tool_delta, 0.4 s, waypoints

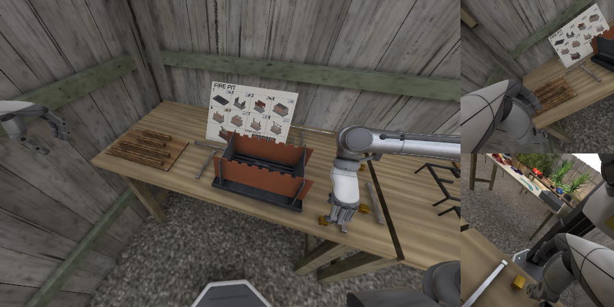R 336 509 239, 0 100 -1, -21 -1 -98, 45, tips 14 20 134, 25 82 136, 6 82 135, -11 82 131. L -477 301 330, 0 100 0, -19 0 -98, 39, tips 14 -23 134, 25 -78 136, 6 -78 135, -11 -80 131. Base. Camera 603, 0 72 69, 100 0 0

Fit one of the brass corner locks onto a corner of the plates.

R500500543501500499501t500500500i500499500r500501500 L500501500500500500501t500500500i499500500r500500500 B500500500
